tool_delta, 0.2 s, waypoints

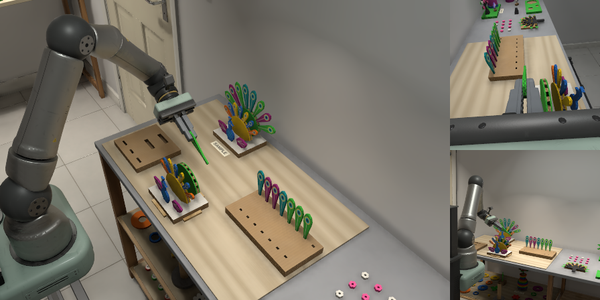R -98 783 967, 51 46 -73, -82 0 -57, 5. Camera 971, 0 65 76, 100 0 0

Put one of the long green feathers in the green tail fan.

R441523430499507500501
